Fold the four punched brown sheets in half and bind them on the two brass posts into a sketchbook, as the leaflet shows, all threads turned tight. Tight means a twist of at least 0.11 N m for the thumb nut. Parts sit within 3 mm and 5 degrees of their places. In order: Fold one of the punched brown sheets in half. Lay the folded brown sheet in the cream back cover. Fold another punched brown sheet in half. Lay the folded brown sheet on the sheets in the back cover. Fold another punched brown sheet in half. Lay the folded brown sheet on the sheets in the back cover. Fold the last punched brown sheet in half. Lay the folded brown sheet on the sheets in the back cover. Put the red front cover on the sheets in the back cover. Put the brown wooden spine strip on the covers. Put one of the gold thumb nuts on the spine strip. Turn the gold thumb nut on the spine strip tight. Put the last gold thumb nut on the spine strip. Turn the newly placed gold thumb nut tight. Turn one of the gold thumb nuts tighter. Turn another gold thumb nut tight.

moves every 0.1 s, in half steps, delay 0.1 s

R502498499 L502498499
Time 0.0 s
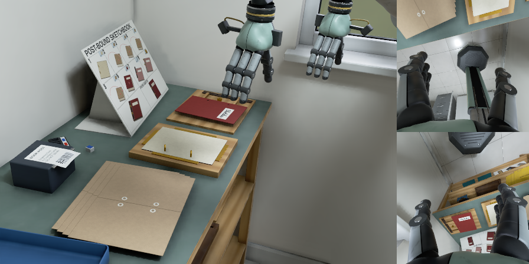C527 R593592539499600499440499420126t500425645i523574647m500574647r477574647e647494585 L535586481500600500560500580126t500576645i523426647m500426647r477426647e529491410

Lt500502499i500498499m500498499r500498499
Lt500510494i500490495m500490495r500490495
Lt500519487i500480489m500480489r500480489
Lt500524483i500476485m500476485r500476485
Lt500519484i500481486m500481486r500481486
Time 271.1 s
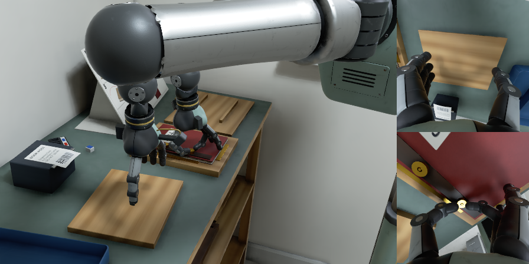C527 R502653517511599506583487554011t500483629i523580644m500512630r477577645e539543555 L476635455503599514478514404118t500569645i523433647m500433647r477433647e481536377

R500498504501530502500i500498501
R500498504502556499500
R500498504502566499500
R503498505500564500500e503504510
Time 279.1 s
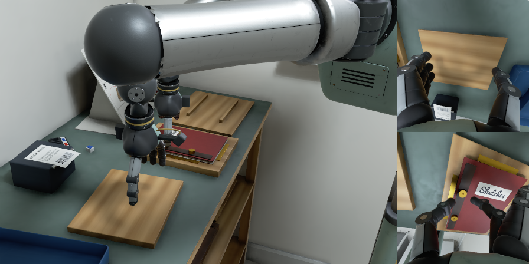C527 R484645524500600509490491599028t500476645i523601631m500522647r477600632e537532550 L476635455503599514478514404118t500569645i523433647m500433647r477433647e482537377

R497500502499480503500
hold
R503498501500500500500
hold
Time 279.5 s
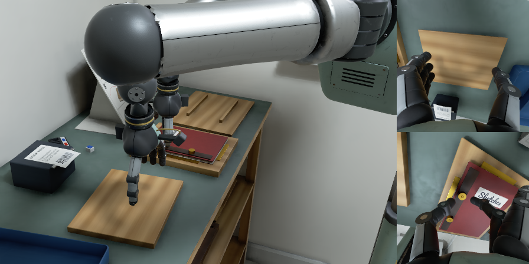C527 R483646524498600508482492598028t500476645i523601631m500522647r477600632e537531550 L476635455503599514478514404118t500569645i523433647m500433647r477433647e481536377

hold
R504506503
R504514503
R503518501
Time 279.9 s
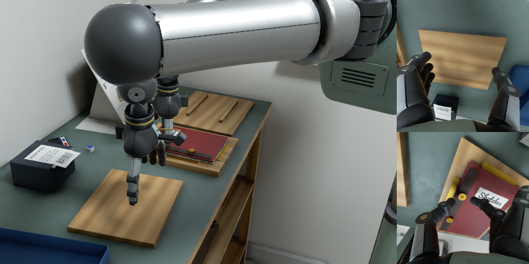C527 R483647524499600508482492598028t500476645i523601631m500522647r477600632e537532549 L476635455503599514478514404118t500569645i523433647m500433647r477433647e481536377

R502516499
R502508499
R503502501
hold
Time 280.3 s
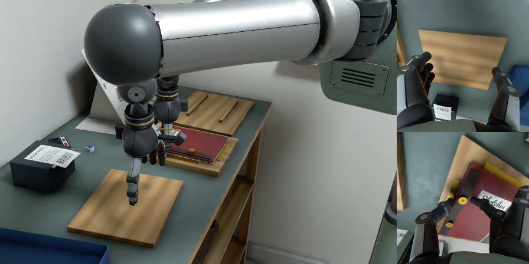C527 R483650524498600508482492598028t500476645i523601631m500522647r477600632e537534549 L476635455503599514478514404118t500569645i523433647m500433647r477433647e481536377

hold
Rt500501500i500502498m500498500r500503497
Rt500504500m500495500
hold
Rt500504500i500502498m500495500
Rt500504500m500495500
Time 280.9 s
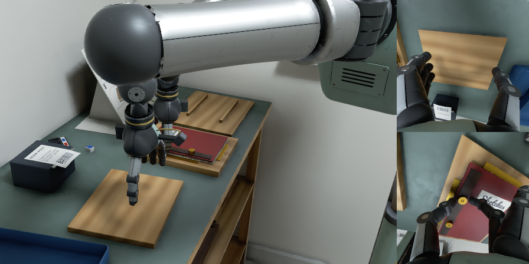C527 R483650524498600508482492598020t500480645i523600631m500518647r477599632e537534549 L476635455503599514478514404118t500569645i523433647m500433647r477433647e481536377

Rt500504500m500495500
Rt500504500m500495500
Rt500504501m500500499
Rt500503499m500493497r500503497
Rt500511495i500500499m500480491r500501499
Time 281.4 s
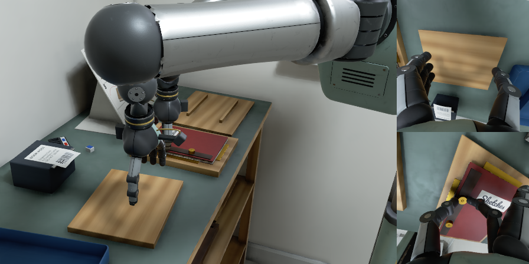C527 R483650524498600508482492598014t500483645i523600632m500515647r477599632e537534549 L476635455503599514478514404118t500569645i523433647m500433647r477433647e481536377

Rt500519491i500497503m500469484r500498502
Rt500521489i500494504m500467481r500495504
Ri500494504m500467481r500494504
R504498500t500519491i500493505m500470484r500494504
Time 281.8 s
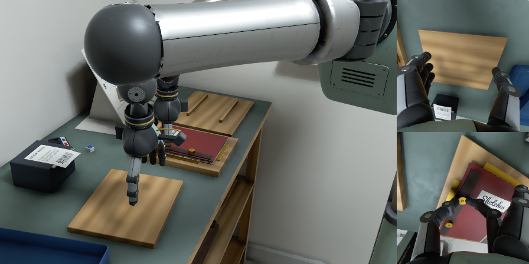C527 R483650524498600508482492598011t500484644i523593637m500513646r477594637e537534549 L476635455503599514478514404118t500569645i523433647m500433647r477433647e482536377

Rt500521490i500493504m500468482r500494504
Ri500493504r500493504
R503498501502502499500i500494504r500493504
R503498501502514499500i500493504r500495503
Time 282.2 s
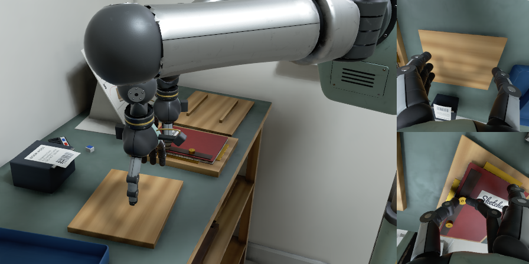C527 R483650524499600508483492598011t500484644i523586641m500513646r477586642e536534548 L476635455503599514478514404118t500569645i523433647m500433647r477433647e482536377

R503498501501526502500i500495503r500495503
R503498501501530502500t500521489i500498501
R503498501500530500500i500499500r500498501
R503498501500518500500
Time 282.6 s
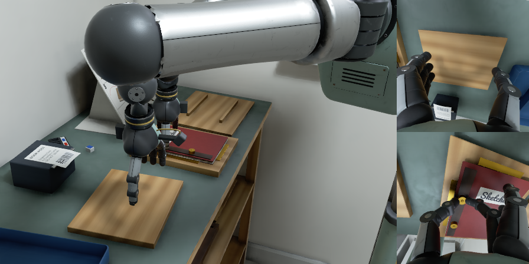C527 R483650524500600509504491600010t500484644i523581644m500512646r477581644e536536548 L476635455503599514478514404118t500569645i523433647m500433647r477433647e481536377

R503498501500506500500
Ri500497501r500499500
hold
R503498501500502500500
R503498501500514500500t500521490r500498501
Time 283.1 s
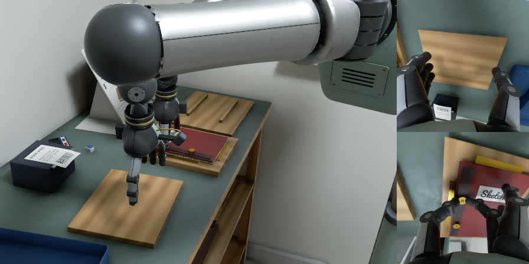C527 R483650524501600509507491599010t500485644i523578645m500512646r477580644e536537548 L476635455503599514478514404118t500569645i523433647m500433647r477433647e482536377

R503498501500526500500
R503498501500532500500
R503498501500530500500
R503498501500518500500
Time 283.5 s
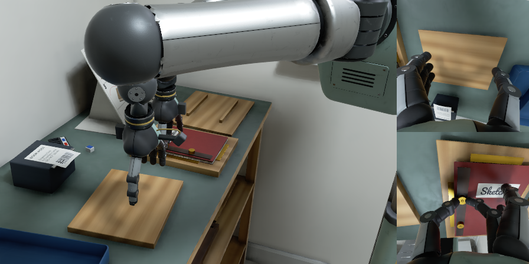C527 R483650524503600508525491596010t500485644i523578645m500512646r477578645e536539548 L476635455503599514478514404118t500569645i523433647m500433647r477433647e482536377

hold
hold
R503498501501526502500
R503498501501554502500
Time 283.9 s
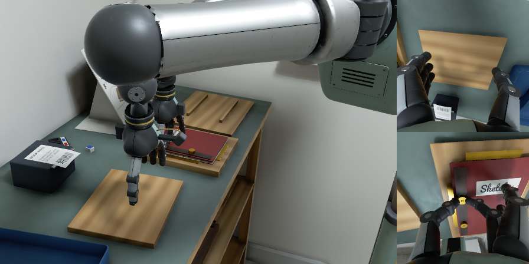C527 R483650524503600508533491594010t500485644i523578645m500512646r477578645e536540548 L476635455503599514478514404118t500569645i523433647m500433647r477433647e482536377

R503498501500564500500
R501498502500564500500
R502498503500562500500
R504498503500562500500
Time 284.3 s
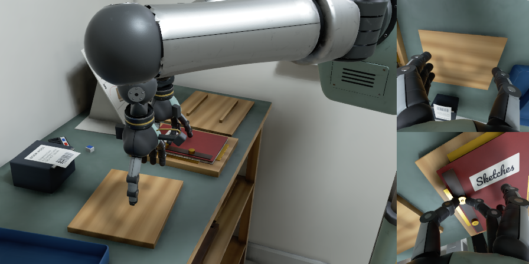C527 R483650524507600506572491569010t500485644i523578645m500512646r477578645e537544548 L476635455503599514478514404118t500569645i523433647m500433647r477433647e482536377

R504498503500562500500
R503498505501558502500e499504498
R502500508503536501500t500522489m500471484
Rt500513494i500501500m500475486
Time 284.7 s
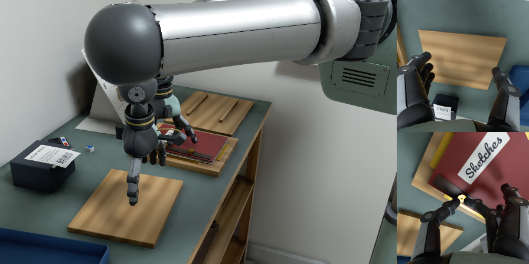C527 R483649524508600502594492532001t500490642i523578645m500508645r477578645e537545549 L476634455503599514478514404118t500569645i523433647m500433647r477433647e481536377

R501506506500502500500t500513494m500474485r500501499
hold
Rt500514493m500473484
R501500506t500507497i500506497m500482490r500507497
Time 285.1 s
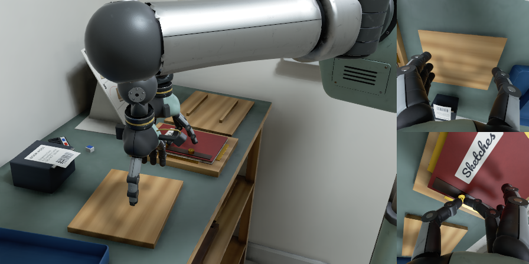C527 R483649524508600502595492530001t500490642i523579645m500508645r477579645e537545549 L476635455503599514478514404118t500569645i523433647m500433647r477433647e481536377

R501494506502502499500t500495501i500514492m500499498r500516491
R501492506502508499500t500487502i500519487m500513501r500514492
R503490505501518502500t500485503i500517488m500515502r500513491
R505494502501544502500t500489502i500511491m500514502r500511491e497492504
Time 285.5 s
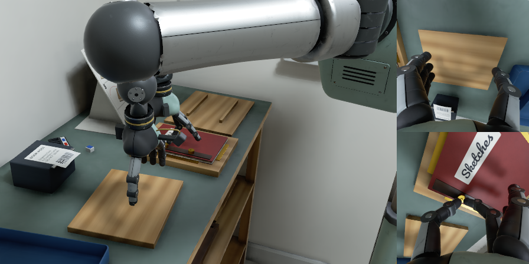C527 R482648524509600502596491525012t500484643i523594636m500514645r477593637e538545550 L475635455503599514478514404118t500569645i523433647m500433647r477433647e481536377

R504496500502570499500i500506495m500506501
R503496501502582499500e502506503
R504498503500588500500e509506516
R504498503501586502500e508502518
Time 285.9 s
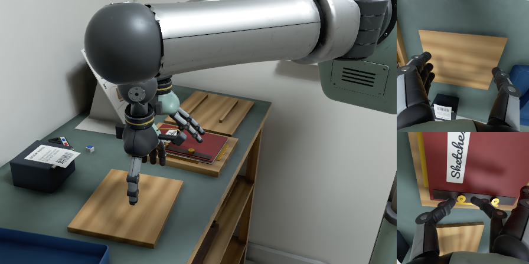C527 R483647524509600498596491473029t500476645i523602629m500523646r477602629e539545553 L476634455503599514478514404118t500569645i523433647m500433647r477433647e481536377

R505500502501582502500
R505500502502570503500
R504502500504554503500
R504506500504534503500
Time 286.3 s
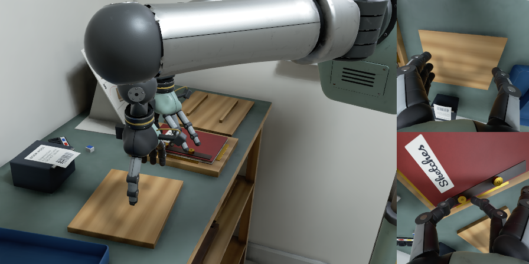C527 R483648525504600495566493425030t500475645i523602629m500523647r477602629e541547557 L476635455503599514478514404118t500569645i523433647m500433647r477433647e482536377

R503510498504516503500
R502510499
R503508501500502500500
R503504501
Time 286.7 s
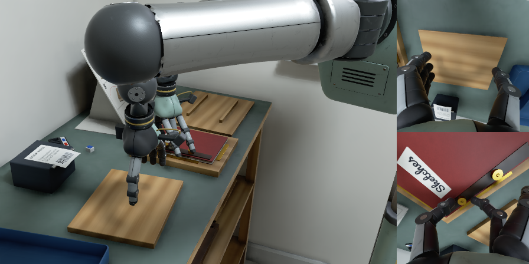C527 R483650524503600496556496417030t500475645i523602629m500523646r477602629e541549557 L476635455503599514478514404118t500569645i523433647m500433647r477433647e482536377

hold
R504502500
hold
R503502501501500502500t500501501
R503498501503510501500
